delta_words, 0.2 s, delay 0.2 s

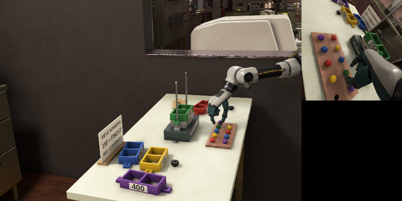R 278 565 1425, 0 100 0, -92 0 -39, 18, tips 15 23 124, 15 70 125, 7 43 74, -10 40 66, -21 39 59. Base. Camera 1375, -1 31 95, 100 5 0

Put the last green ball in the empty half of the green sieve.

R right 1 down 24 tipaway 0 open 2t500499500i500501500m500500500r500500500l500500500 B500500500
